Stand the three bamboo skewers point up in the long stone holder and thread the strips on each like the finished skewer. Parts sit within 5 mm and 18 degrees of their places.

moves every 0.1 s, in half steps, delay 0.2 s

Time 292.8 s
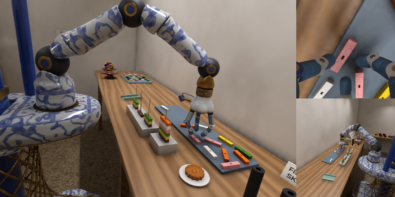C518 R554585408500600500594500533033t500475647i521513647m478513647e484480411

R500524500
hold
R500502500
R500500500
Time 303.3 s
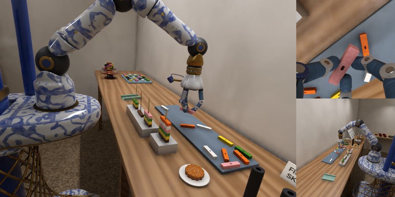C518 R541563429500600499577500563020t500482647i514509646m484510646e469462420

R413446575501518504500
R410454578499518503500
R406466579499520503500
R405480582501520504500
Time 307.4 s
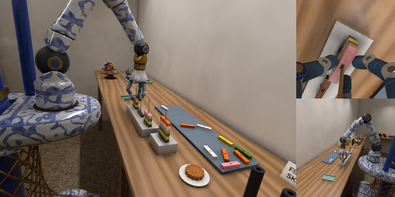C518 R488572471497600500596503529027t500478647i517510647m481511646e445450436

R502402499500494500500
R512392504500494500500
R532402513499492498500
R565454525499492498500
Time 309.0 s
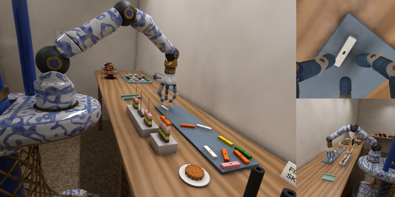C518 R530579489499600500589501545034t500475647i522512646m478512646e472477449

hold
R497514499
R496526499
R496534499
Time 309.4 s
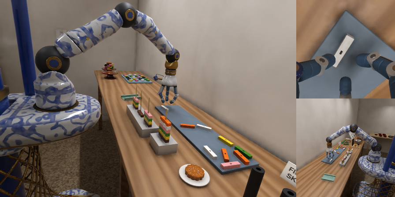C518 R531580489500600500589500545034t500475647i522512646m478512646e472477449

R496534499
R498530501
R500524500
R500514500
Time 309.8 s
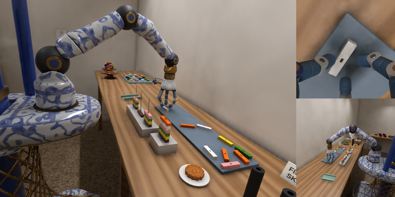C518 R530587489499600500589500545034t500475647i522512646m478512646e474480450

hold
hold
hold
Rt500506500i496498500m503498500
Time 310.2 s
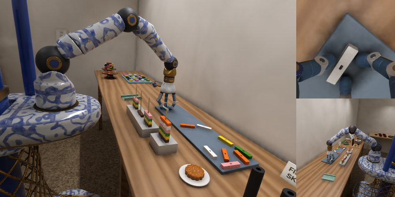C518 R530590489500600500589500545034t500475647i522512646m478512646e474481450

hold
Rt500506500i496498500m503498501
Rt500504500i496498500m504498500
Ri496498500m504498500
Rt500503498i497498498m503498498
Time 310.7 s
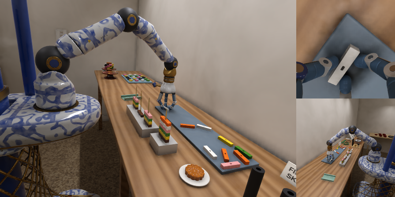C518 R530590489500600500589500545025t500481647i518511647m481511647e474481450

Rt500504498i497498498m503498498
Rt500506498i496497498m504497498
R500488500t500505499i497497499m503498499
R497466499
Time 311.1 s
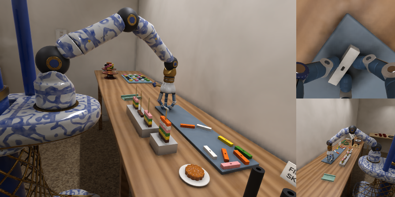C518 R530590489500600500589500545021t500482646i516510646m484510646e474481450

R485440492500502500500i497497499m503498499
R463418483500506500500
R443404473498506501500
R430400466499508503500
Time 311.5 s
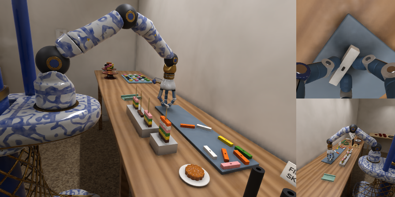C518 R527581488500600500590500544019t500483647i515510646m485510646e469472447

R423404464499508503500
R416408462499508503500
R411422460499508504500
R406444457497510505500
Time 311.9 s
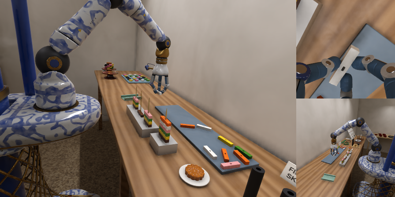C518 R510557480500600500592500539018t500483647i515509646m485510646e452455438

R416470462497508505500
R438488472m501497499
R463496483499502503500
hold
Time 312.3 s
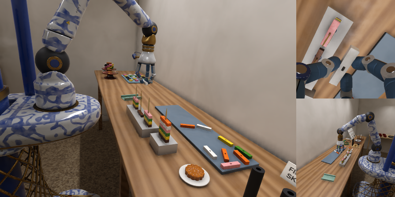C518 R494549472498600500594502534018t500483647i515509646m485510646e437446430

hold
hold
R500500500
R497500499
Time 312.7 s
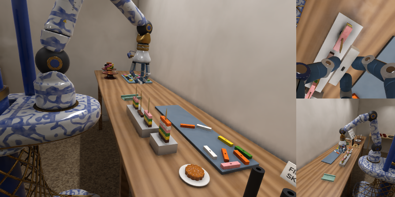C518 R491549471498600499594503533018t500483647i515509646m485509646e436445429

R490502501499500504500
R482504504
R485508505499500504500
R492510503
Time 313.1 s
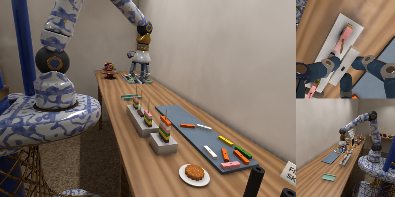C518 R489550471496600499594504533018t500483647i515509646m485509646e436445429

R498512501
R500514500
R500520500
R500530500
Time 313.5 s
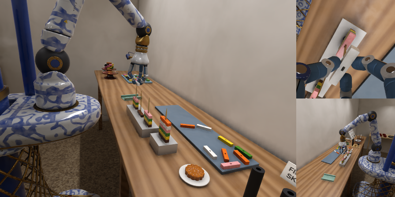C518 R488552472494600499594506533018t500483647i515509646m485509646e437446430

R499552498
R497568499
R498564501
R500546500
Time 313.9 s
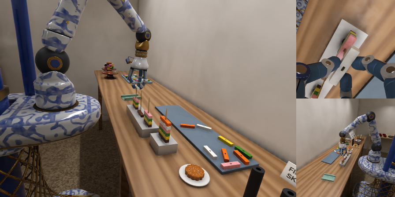C518 R488563472494600499594506533018t500483647i515509646m485509646e442448434

R499524498
hold
Rm502498499
hold
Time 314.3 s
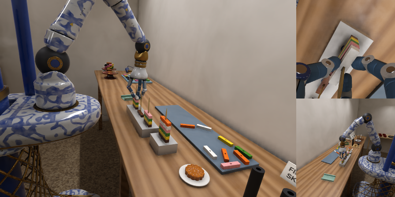C518 R488570471494600499594506533018t500483647i515509646m485509646e445450436

Rt500503499i498498499m502499499
R500500500t500501500i499499500m501500500
R500502500t500499500i501500500m499500500
Rt500499500i501501500m498500500
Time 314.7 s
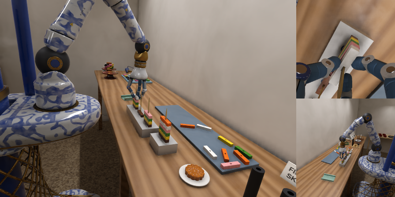C518 R488570471494600499594506533019t500483647i515509646m485510646e445450436

Rt500498500i502501500m497501500
R500496500t500498500i503501500m497501500
R500490500t500493499i506503500m494503500
R500476500
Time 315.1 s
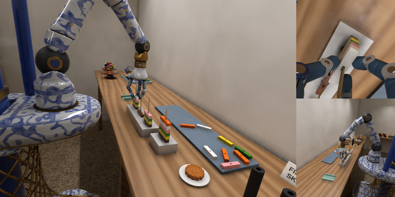C518 R488570471494600499594506533023t500481647i516510646m483511646e445450436

R500456500500498500500i503501500
R502426499501492497500t500499500i502500500m499500501
R509406495501484497500
R542420480500478500500
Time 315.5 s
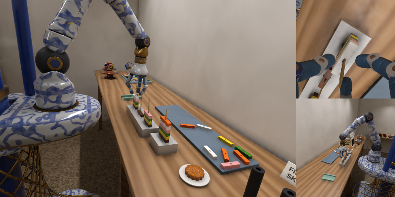C518 R488560472495600499593505536034t500475646i521512646m478513646e440447432

R581450465500474500500
R607484454500474500500
R612508450499476498500
R612526450499476498500
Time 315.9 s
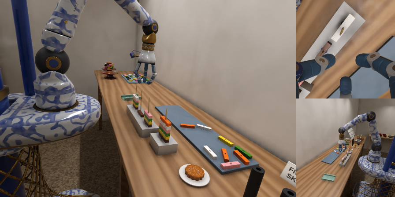C518 R503548465496600499585504552034t500475647i522512646m479512647e443448429

R610540451501476497500
R608550452501476497500
R606556452501476496500
R604558453501478496500
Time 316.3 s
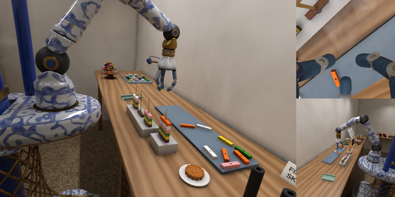C518 R526556455497600499575503566034t500475647i522512646m479512647e460457429

R604558453501478497500
R604560453501476497500
R603560455501476496500
R598556457503478495500
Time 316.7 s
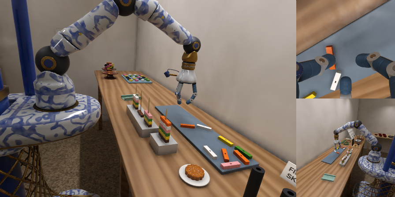C518 R549568445497600499562502578034t500475647i522512646m479512647e478473426

R589550462503482495500
R566538472501486496500
R544526481499490498500
R522512491
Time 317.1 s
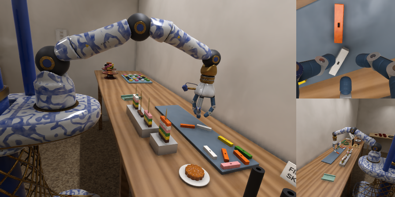C518 R568579436499600500550500587034t500475647i522512646m479512647e490494422

hold
hold
hold
R503514501
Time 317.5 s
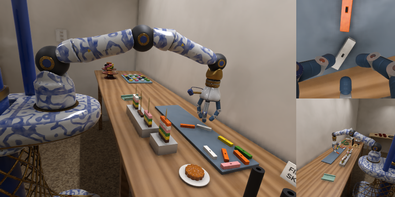C518 R570579435499600500549500587034t500475647i522512646m479512647e492498422

R503526501499498498500
R503534501
R503534501
R503532501
